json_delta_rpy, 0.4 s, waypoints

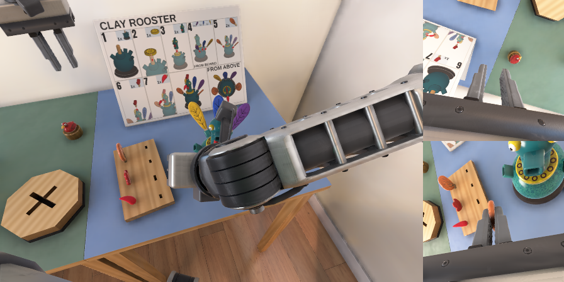R 317 109 125, 41 46 -79, 41 -86 -29, 6. L 450 425 232, 0 0 -100, -60 80 0, 22. Base. Head 13 50. Camera 115 18 470, 62 15 -77, 23 -97 0

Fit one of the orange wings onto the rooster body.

{"right": {"position": {"x": 35.0, "y": -95.2, "z": 17.3}, "rotation": {"roll": 16.3, "pitch": 9.0, "yaw": -9.7}, "grip": 0.00}, "left": {"position": {"x": 0.0, "y": -0.1, "z": 0.1}, "rotation": {"roll": 0.1, "pitch": 0.0, "yaw": 0.0}}, "base": {"forward": -0.1, "left": 0.0, "turn_left": 0.0}}
